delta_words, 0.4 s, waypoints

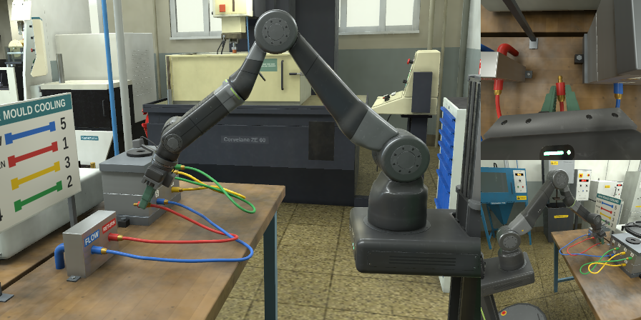R -276 432 1315, -46 89 7, 15 0 99, 17. Base. Camera 527, -1 23 97, 100 3 0

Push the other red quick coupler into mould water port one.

R right 61 up 55 away 36 cw 4 tipright 1 close 17 B500500500
